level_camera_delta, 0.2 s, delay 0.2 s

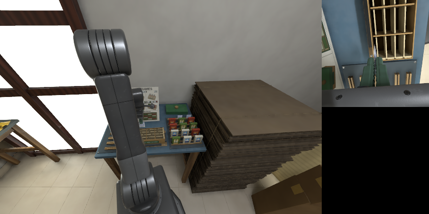R -139 561 520, 0 100 0, 7 0 -100, 3. Base. Camera 1530, 0 63 77, 100 0 0

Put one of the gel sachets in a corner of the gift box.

R500535501500500500497
